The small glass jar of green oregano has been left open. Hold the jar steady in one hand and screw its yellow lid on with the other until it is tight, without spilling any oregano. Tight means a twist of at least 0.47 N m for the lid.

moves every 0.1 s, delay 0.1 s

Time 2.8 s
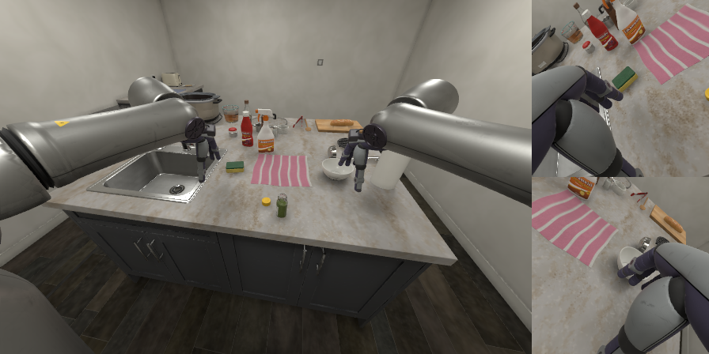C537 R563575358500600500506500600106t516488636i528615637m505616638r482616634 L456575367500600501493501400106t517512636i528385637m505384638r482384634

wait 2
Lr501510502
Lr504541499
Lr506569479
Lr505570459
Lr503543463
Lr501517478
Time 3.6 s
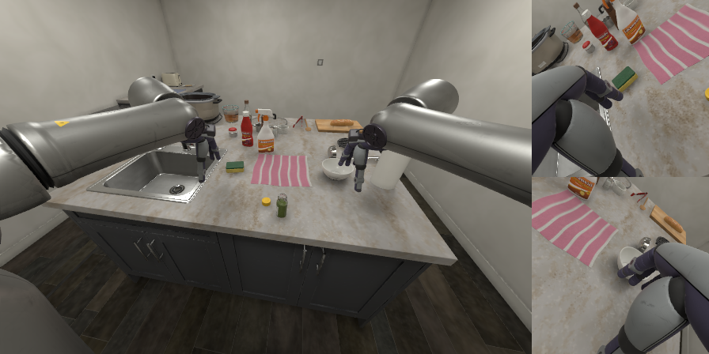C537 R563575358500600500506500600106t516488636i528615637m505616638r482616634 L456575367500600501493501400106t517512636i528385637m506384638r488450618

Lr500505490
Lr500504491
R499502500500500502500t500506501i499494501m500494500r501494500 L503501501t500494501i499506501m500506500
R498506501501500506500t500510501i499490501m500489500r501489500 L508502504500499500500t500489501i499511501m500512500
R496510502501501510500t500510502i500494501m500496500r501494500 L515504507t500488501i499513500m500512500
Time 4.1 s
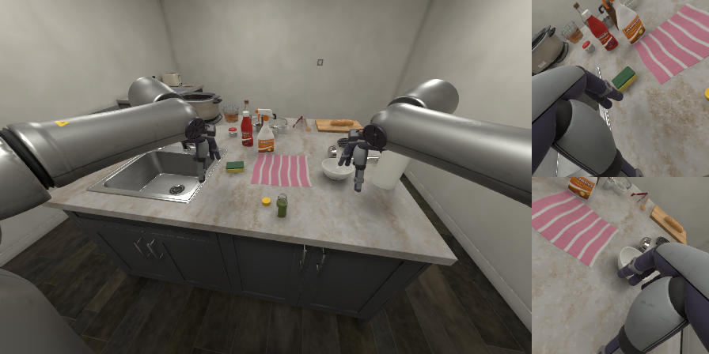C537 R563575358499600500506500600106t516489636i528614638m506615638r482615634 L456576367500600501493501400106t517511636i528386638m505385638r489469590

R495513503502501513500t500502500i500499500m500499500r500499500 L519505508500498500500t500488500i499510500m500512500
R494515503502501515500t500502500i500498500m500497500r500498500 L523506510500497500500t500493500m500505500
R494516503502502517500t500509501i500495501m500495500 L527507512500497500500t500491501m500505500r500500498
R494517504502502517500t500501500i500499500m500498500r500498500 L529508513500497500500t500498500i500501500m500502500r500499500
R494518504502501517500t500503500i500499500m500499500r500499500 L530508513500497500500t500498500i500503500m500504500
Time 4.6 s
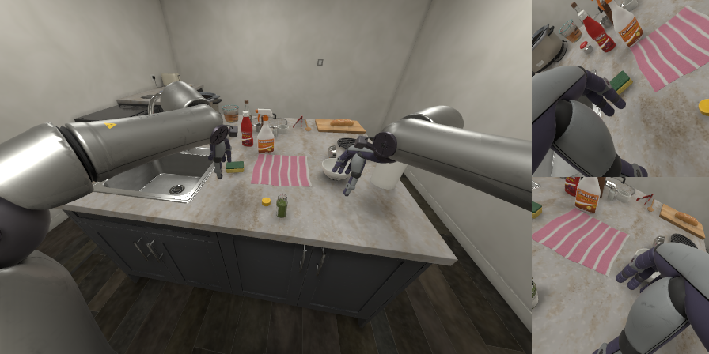C537 R559583359474597503508499600090t517499637i527605639m506606638r483606634 L467578372500600500497500400078t517495637i527401638m506400638r489470588

R493518504502501518500t500511500i500494500m500496500r500499500 L530508513500497500500r500500501
R493518503502502518500t500498500i500502500m500499500 L530508513500497500500i500499500m500501500
R493519503502502517500t500505500i500497500m500497500 L530509514500497500500t500488500i500504500m500506499r500501497
R493519504502501517500t500491499i500503499m500502500 L530509514500497499500t500500499i500501500m500501500r500500499
R493518503502501517500 L528512512t500495500i500503500m500504500r500500499
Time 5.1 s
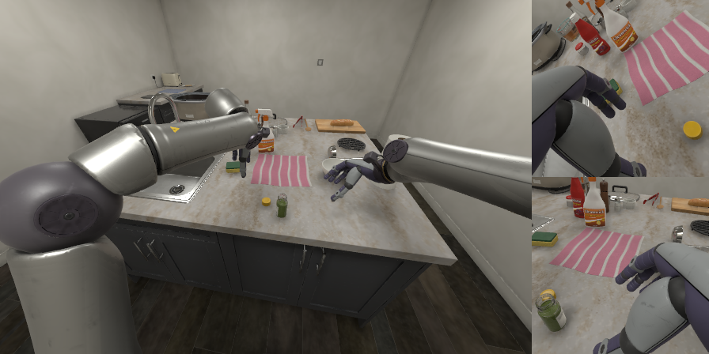C537 R554592362445583508511498599083t516504638i527604639m506603638r483605634 L484583379499600500503500400071t517491637i527402638m506404638r489469588

R493518503502501518500 L526517511500498500500t500506500i500500499m500498501r500500502
R492518503502501518500 L521522509m500498500
R491518504502501517500 L516527507501499500500r500500501
R490518504502501518500 L511531505
R491518504502501518500 L507532504
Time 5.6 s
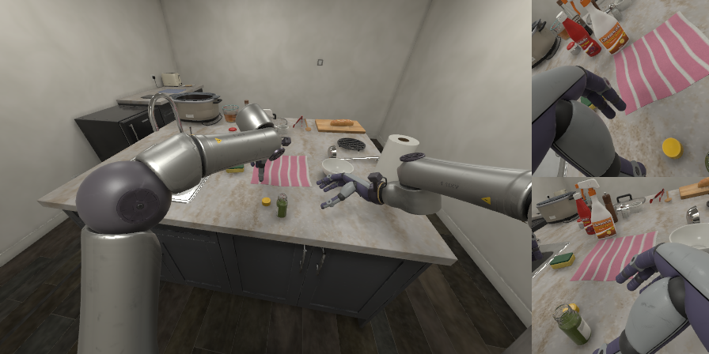C537 R549602364421560512514498599090t517498637i527604638m505605638r483605634 L497593385500600500507500400071t517492637i527405637m505405638r489470588

R492519504502502518500 L506532503
R492518504502502518500 L505531502
R492518504502501517500 L505528502
R493516504502501515500 L504523501
R494513503502501513500 L503517501
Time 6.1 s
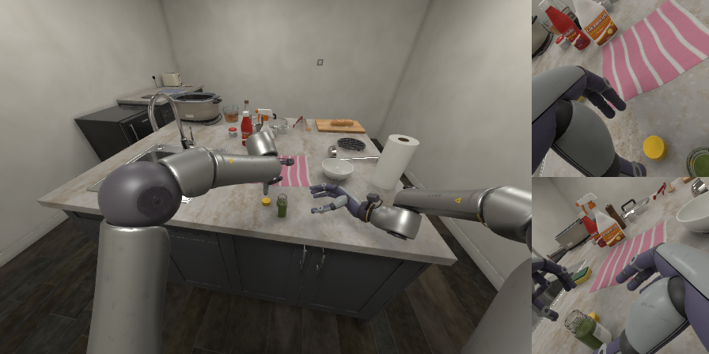C537 R544611366407532516517499599090t517498637i527604638m506605638r483605634 L500610387500600500507500400072t517493637i527404637m506404638r489470588

R496510502502501509500 L502512501
R497506501501501505500 L501507501
hold
L500500500
hold
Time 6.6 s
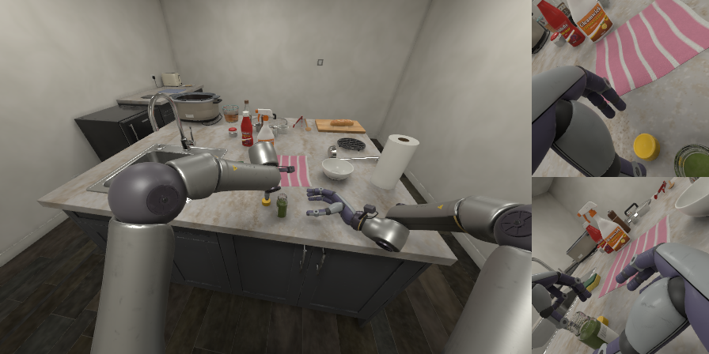C537 R542615367403517519519500598090t517498637i527604638m505605638r483605634 L501616387500600500506500400072t517493637i527404637m505404638r489470588

Li500502501m500501500
R495502502t500505500i499494500m500494500r501494500 L500504500t500495500i499507501m500506500
R487505504t500511500i499489500m500488500r501489500 L500509499t500490500m500510500
R479508505t500511500i499489500r501489500 L500515499m500505500
R474509505t500504500i500498500m500499500r500495500 L500518499t500497500i500504500m500505500
R473510506t500514500i499492500m500497500r500497500 L500518500t500502500i500500499m500501500
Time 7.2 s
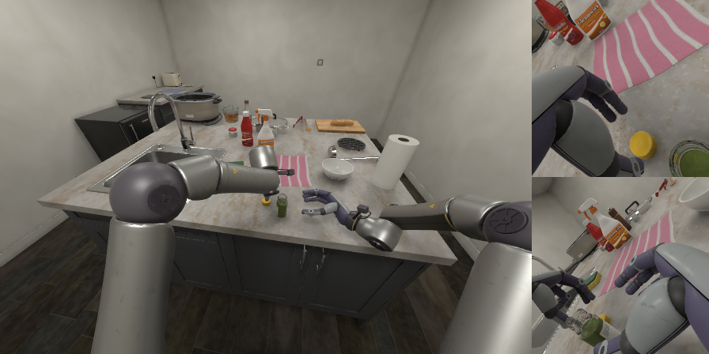C537 R537617369403518518519500598072t517507637i526595638m506595638r484596634 L501620387500600500506500400057t517485637i526411638m505412638r489470588

R475508506t500502500i500498500m500498500r500499500 L500516500t500496499i500504499m500505499r500500499
R477508505t500507500i500494500m500495500 L500514500t500498500i500502500m500501500r500499500
R478507504t500495500i500502500m500499500 L500513500t500495499i500504500m500503499r500500499
R481506504 L500512500t499500500i500500501m500499500r500500501
R484505503 L500511500i500499500
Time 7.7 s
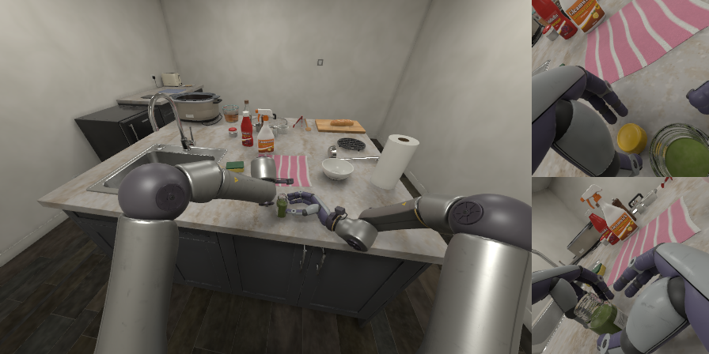C537 R523621371403518518519500598060t517514637i526590638m505592638r484593634 L501628387500600500506500400051t517482637i526415638m506415637r489469588

R490503502 L500507500t500502500i500499500
R495501501 Lt500501500
hold
hold
R501500499500499500500t500502500i500497500m500496500r500497500 L501500500499499500500t500497500i500504500m500502500
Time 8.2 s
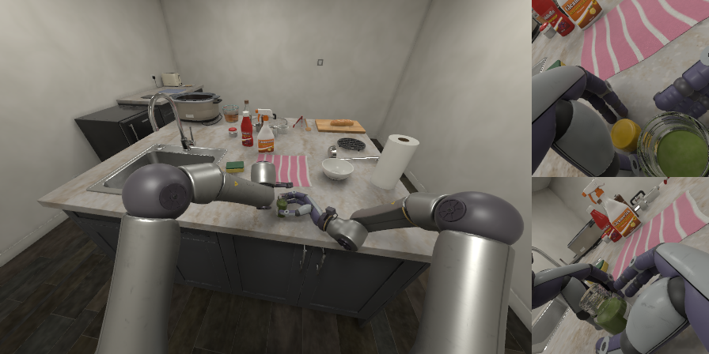C537 R518623372403518519519500598066t517510637i526592638m505593638r484593634 L501632387500600500506500400052t516483637i526414638m506414637r489469589

R502500498t500504500i500496500m500495500r500495500 L501500501t500495500i500505500m500504500
Ri500496500m500495500 Li500505500
Rt500504500i500495500m500495500r500495500 Lt500496500i500505500m500504501
R500500500500501500500t500504500i500495500m500494500r500495500 Lt500496500i500505500m500504501
Ri500495500m500494500r500495500 Li500505500m500504500
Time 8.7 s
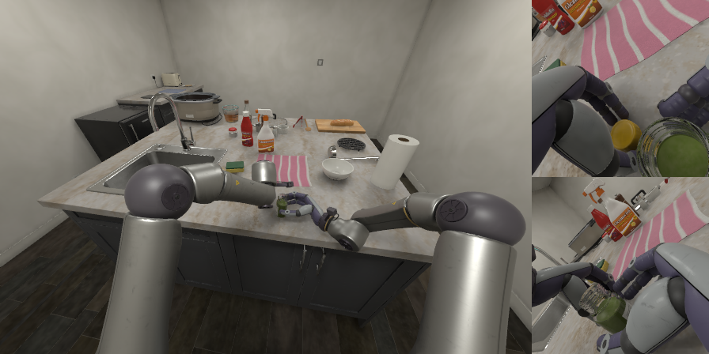C537 R518623372403518518518500598057t517514637i526588638m506587638r485588634 L501632387500600499507499400042t516478637i525420638m506418637r489469589

Rt500504500i499494500m500494500r500495500 Lt500496500i500505500m500505500
Rt500504500i499494500m500494500r500495500 Lt500496500i499505500m500506500
Rt500504500i499494500m500494500r500495500 Lt500501500i500501500
Rt500505500i499494500m500494500r500494500 L500499500t500499500i500502500m500501500
Rt500505500i499494500m500494500r500494500 L500489500t501488498i499506499m500504498r500500498
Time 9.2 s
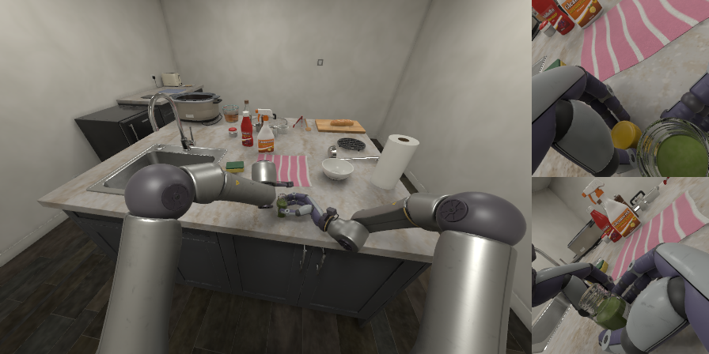C537 R518623372403518519519500598043t517519637i525579638m506578638r486581634 L501632387500600500507500400034t516476637i525425638m506425638r489469589

Rt500501500i499494500m500500499r500494500 L500477500501499500500t502475494i499512497m500509496r500502495
Rt500503499i500498499m500498499r501493500 L501467499501494500500t503468490i499516495m500514494
Rt501515497i499493498m500495498r501494500 L502463498500490500500r500501495
Rt502527494i499488496m500492498 L503464497499486500500i499518495m500516494r500501495
Rt502534491i499483495m500490497r500495498 L503468496500483500500r500501495
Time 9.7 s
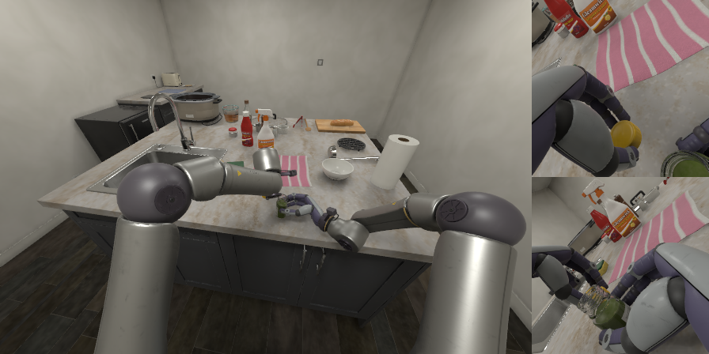C537 R518623372403518519519500598038t517520637i525574638m505575638r486572634 L502618387500600500516500401031t517473637i524426638m505426638r489471584

Rt502532491r500494498 L504470496500482501500r500501495
Rt501532490i499482494m500489496 L504471496500482501500t503470490m500515494r500501495
L505474495500482501500r500501495
L505479493500483501500r500501495
L508487491499484500500
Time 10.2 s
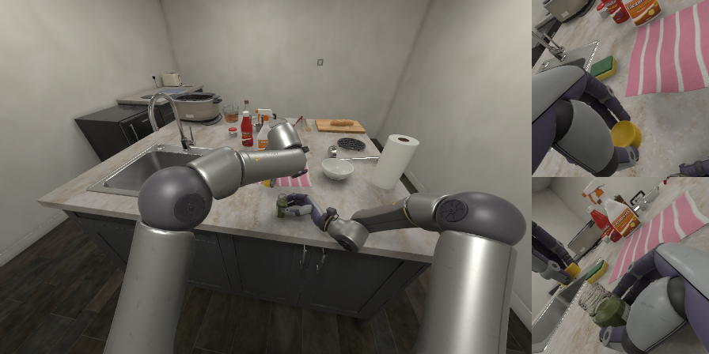C537 R518623372403518519519500598035t518522637i525574638m505574638r486571634 L504601384500600500547500412031t517473637i524426638m505426638r489473576

L509494489500485500500i499518494r500500497
L510498488500486501500
L510500488500487501500
L510500488500487500500
L510500488499486500500
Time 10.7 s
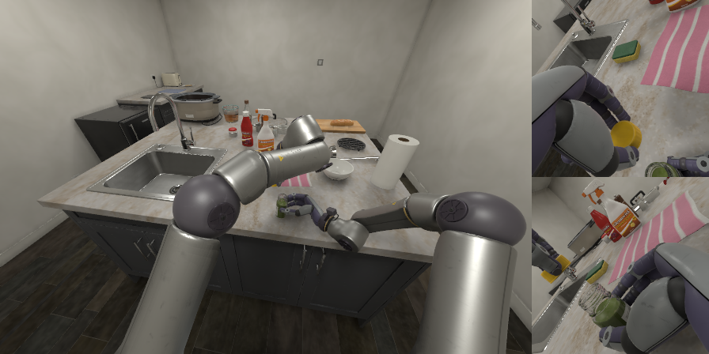C537 R518623372403518519519500598035t518522637i525574638m505574638r486571634 L509598378500600500570500429030t517473637i524426638m505426638r489473571

L510501487499486500500
L510501488500487501500
L507500491500490501500
L506500493500493500500
L503500496500496500500
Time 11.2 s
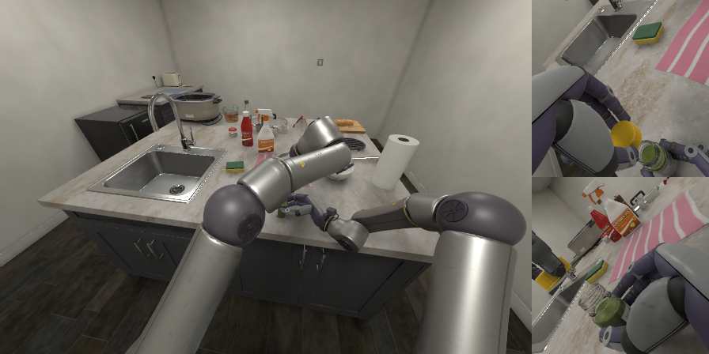C537 R518623372403518519519500598035t518522637i525574638m505574638r486571634 L514598372500600500585500448030t517473637i524426638m506426638r489473571

hold
L500500500499500500500
hold
Rt500532491i499482495
L500501501
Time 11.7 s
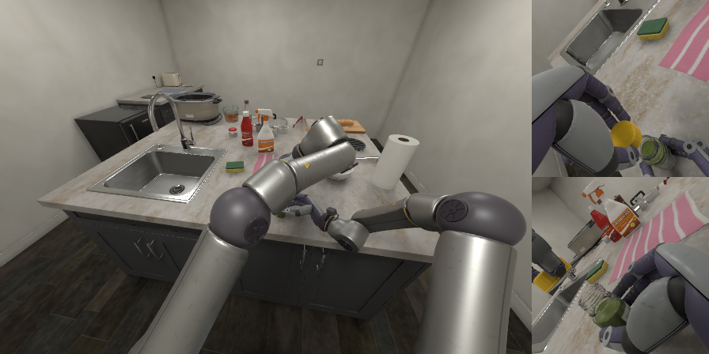C537 R518623372403518519519500598035t518522637i525574638m505574638r486571634 L515598370500600500587500451030t517473637i524426638m505426638r489473571

L502507502
L504514503
L504516502
L502514500
L501508500
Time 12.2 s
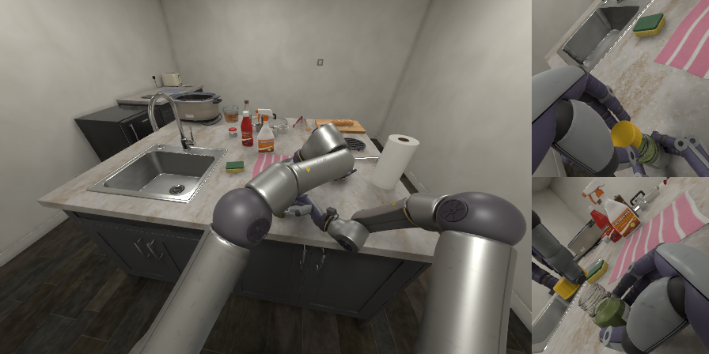C537 R518623372403518519519500598036t517522637i525574638m505574638r486571634 L516603371500600500587500451030t517473637i524426638m506426638r489473571

L500503500
hold
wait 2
L501501500
L501503500
L501505500t502470490r500499499
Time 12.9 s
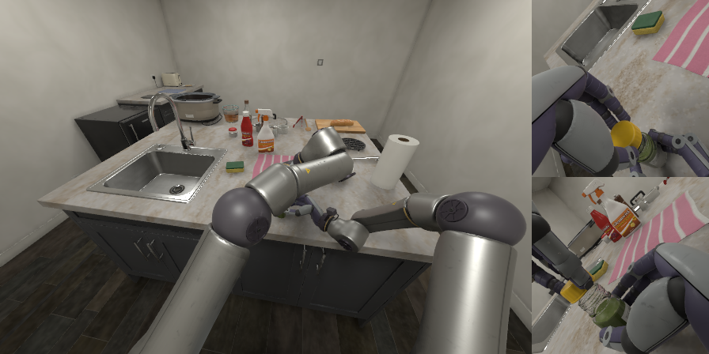C537 R518623372403518519519500598036t517522637i525574638m506574638r486571634 L516605371500600500587500451030t517473637i524426638m505426638r489473571

L500505500
Rt499532491 L500505500
L500505500
L500505500
L500505500
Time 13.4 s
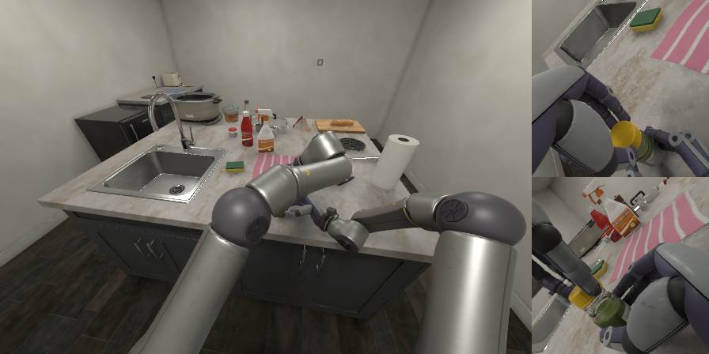C537 R518623372403518519519500598036t517522637i524574638m506574638r486571634 L516608371500600500587500451030t516473637i524427638m505426638r489472570

L500505500
L500505500
L500503500
R500500500 L500500500
hold
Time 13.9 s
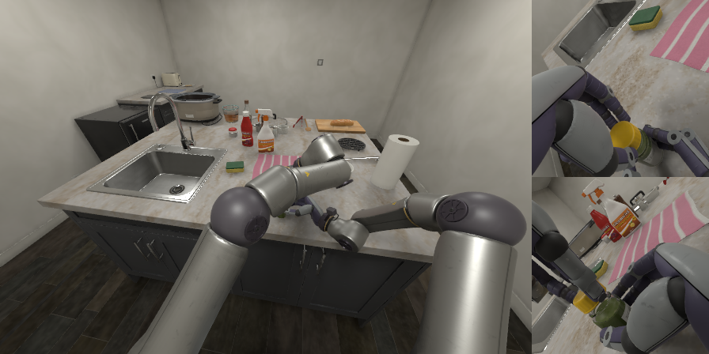C537 R518623372403518519519500598036t517522637i525574638m505574638r486571634 L516609371500600500587500451030t515474637i524427638m505426638r489472570

hold
hold
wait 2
L500500501500502500500
L500501501500512500500
L500501500500523500500
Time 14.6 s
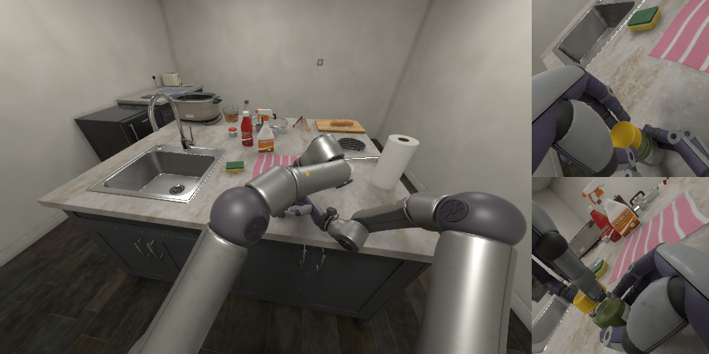C537 R518623372403518519519500598036t517522637i525574638m506574638r486571634 L516609371500600500585500448030t515474637i524427638m506426638r489472570

L500502500500533499500
L500503500500539499500t505469490i499516495
L499503500500542499500
L500504500500542499500
L500504500500543499500
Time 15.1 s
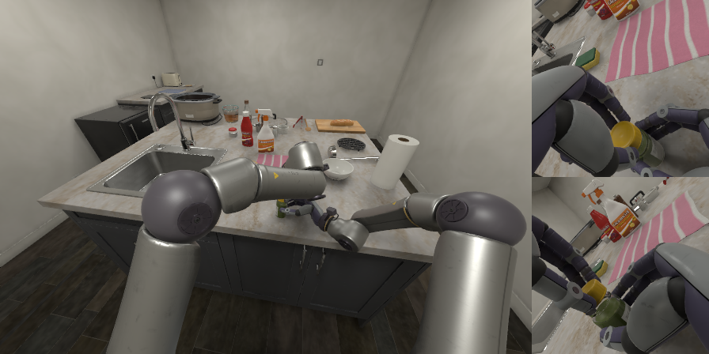C537 R518623372403518519519500598036t517522637i525574638m506574638r486571634 L517610371500600500533500406030t517474637i524427638m506427638r489472570

L500505500500542500500
L499505500500540500500
L500505501500538499500
L499505501500535499500
L499505501500532499500
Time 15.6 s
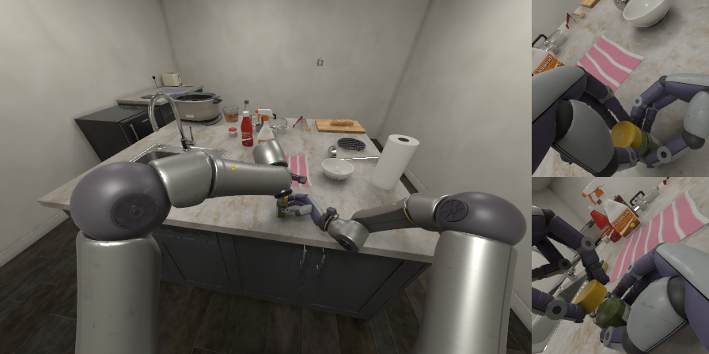C537 R518623372403518519519500598036t517522637i524574638m505574638r486571634 L517610371500600500460500408030t517474637i524427638m506427637r489472570

L499505501500530500500
L500505501499530500500t501469490m500513495
L500505501499530500500
L500505501500531500500
L500505501500536500500
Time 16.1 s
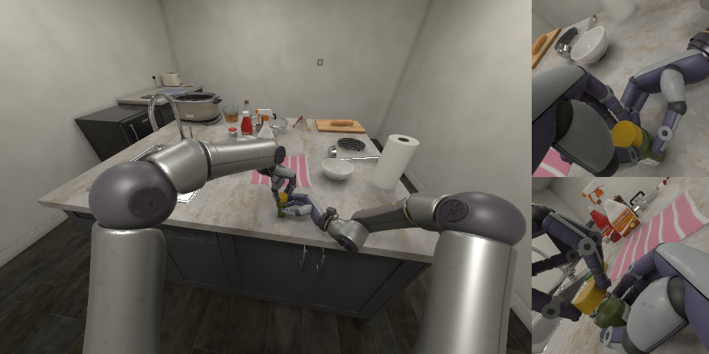C537 R518623372403518519519500598036t517522637i524574638m505574638r486571634 L517610371499600500417500445030t518474637i524427638m506427637r489472570

L501505501499541499500
L501505501499543499500
L500505501499542499500t499469490
L500504501499538500500
L500504501499529500500
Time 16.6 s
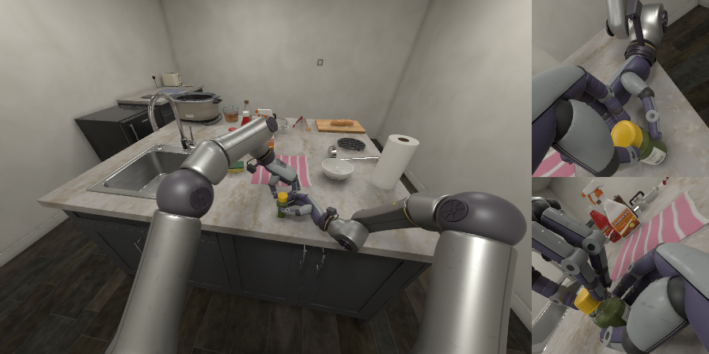C537 R518623372403518519519500598036t517522637i525574638m506574638r486571634 L517610371500600501401500516030t518474637i524427638m506427638r489472570

L500505501499517500500
hold
hold
hold
L500502501500499500500t499484497i499509498m500507498
L500501501500498500500t501500500i500499500m500499500
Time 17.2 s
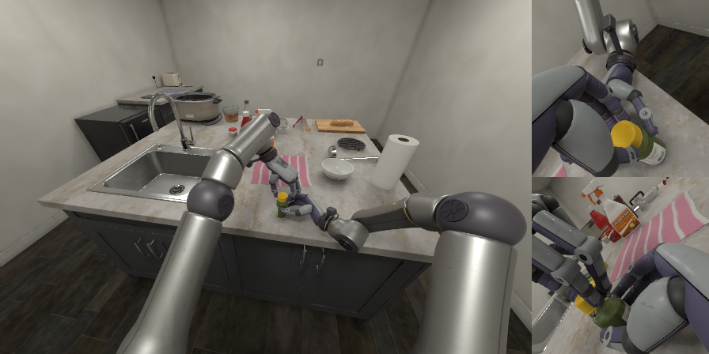C537 R519623372403518519519500598035t517522637i525574638m505574638r486571634 L517610371500600500407500537030t517474637i524427638m505427638r489472570

L500500501500497500500t500501500
L500499501500494500500t500501500i500498500m500498500
L500499501500487500500t500502500i500499500m500498500
L500499500500478500500t500502500i500498500m500498500
L500499500500467500500t499507500i501491500m500492500r500500507
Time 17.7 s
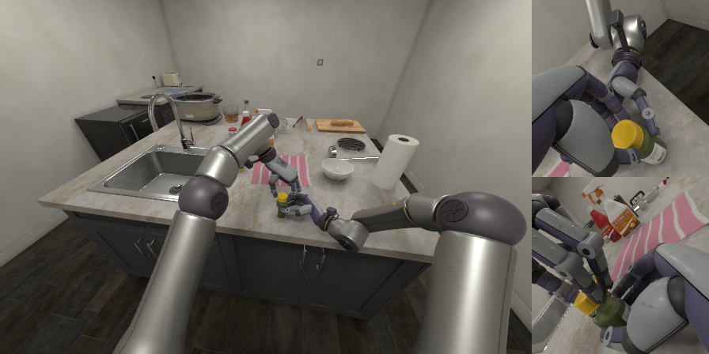C537 R518623372403518519519500598036t517522637i524574638m506574638r486571634 L517610371500600500403500525036t518476637i525424638m505424638r489472570

L500500500500458500500i501490499r500499510
L500499500500457500500t499504500i501494500r500499510
L500499499501459500500r500498510
L500499500501463501500t500499500i500501500r500498508
L501499500501467500500
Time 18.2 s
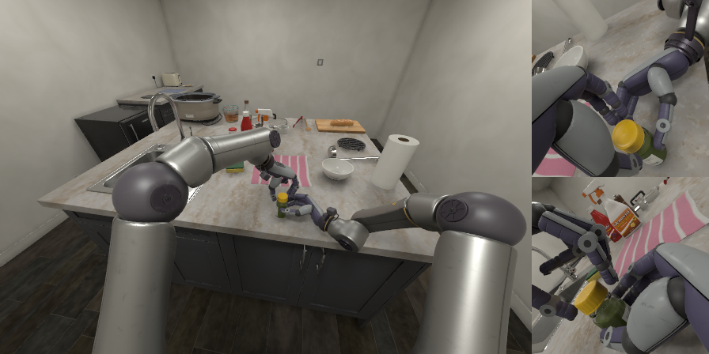C537 R518623372403518518519500598036t517522637i524574638m506574638r486571634 L516610371500600499411499455050t517482637i526415638m506416638r489471582

L501499500501470500500r500499503
L501499500500471500500
L502500501500470500500r500500501
L501500501501470500500
L501500500501468501500
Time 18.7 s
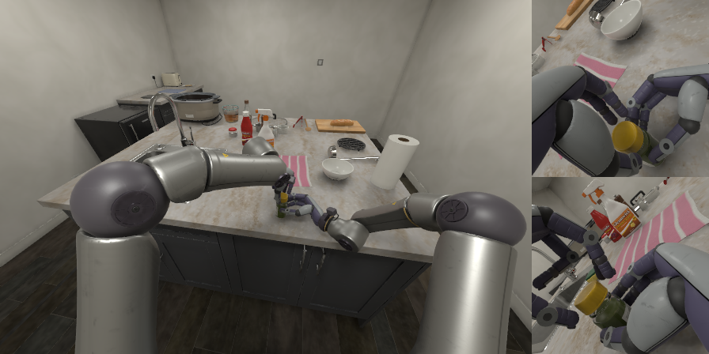C537 R518623372403518519519500598036t517522637i524574638m506574638r486571634 L517610371500600499451499413049t517481637i525416638m506416638r489469588

L501499501500462501500
L500500502500455500500
L499499502501452500500
L500499501501454501500
L500500500500461501500
